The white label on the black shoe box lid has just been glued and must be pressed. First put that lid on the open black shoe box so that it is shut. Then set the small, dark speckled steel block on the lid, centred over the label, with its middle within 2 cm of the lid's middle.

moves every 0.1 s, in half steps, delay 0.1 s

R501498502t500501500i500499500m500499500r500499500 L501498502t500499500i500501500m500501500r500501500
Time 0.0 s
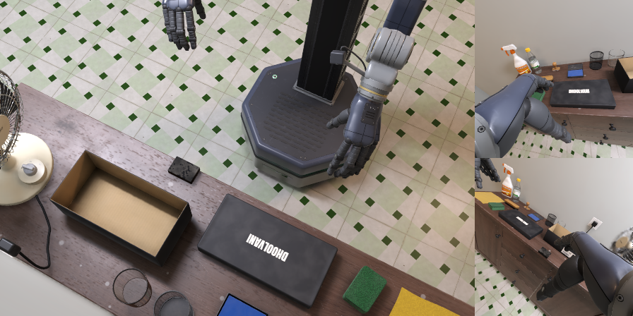C566 R477740443521594471481475405096t515488623i521606624m504606625r487607622l472604602e503761513 L552741365462592491504511599096t515512623i521394624m504394625r487393622l472396602e596757440

R502500499500502500500t500504501i500498501r500498500l500499501 L502498499t500496501i500502501r500502500l500501501
R504500491499504498500t500514503i500493502m500496500r500497500l500498501 L502500496501498502500t500486503i500507502m500505500r500504500l500502501
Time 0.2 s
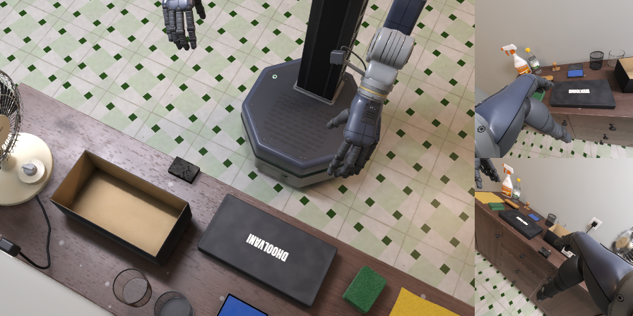C566 R477740443521594471481475405096t515489623i521605624m504606625r487606622l472604602e503761513 L552741364462592491504511599096t515511623i521395624m504394625r487394622l472396602e596757440

R505498478499510494500t500502501i500498501m500497500 L502500492503494505500t500498501i500502501m500503500
R507498465497518490500i500499500m500499500l500501500 L502498485505492509500i500501500m500501500r500501500l500499500
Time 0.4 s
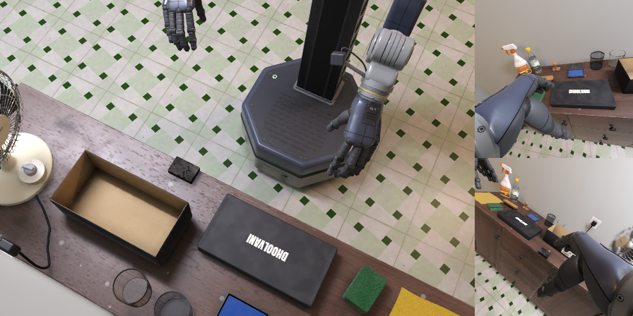C566 R477740442521593471478475406092t515496625i521601626m504604625r488604622l472603603e503761513 L552741364461592491503511599092t515504625i521399626m504397625r488396622l472397603e596757440

R509500453497524488500t500496499i500500499m500498500r500498500l500498501 L503498475507490512500t500504499i500500499m500501500r500502500l500502501
R510500440496528486500m500499500r500499500l500501500 L505498469508488514500r500501500l500499500
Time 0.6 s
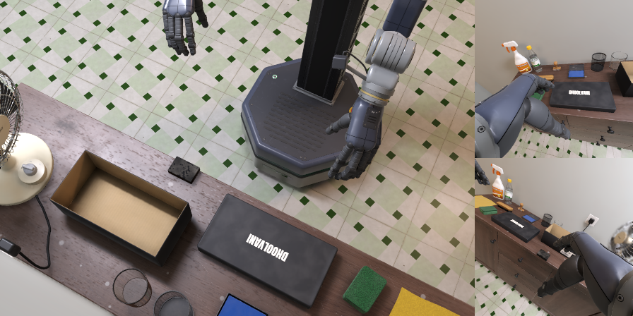C566 R478740437523592468470475408094t515493624i521601626m504603625r488603622l472604603e503761513 L552741362458590492499508600094t515507625i521399626m504397625r488397622l472396603e595756439

R511500433495532484500t500504501i500498501r500497500l500497502 L504496467509486515500t500495501i500502501m500502500r500503500l500503502
R512500432494534483500t500517502i500491502m500495500 L504496467509484515500t500483502i500509502m500505500
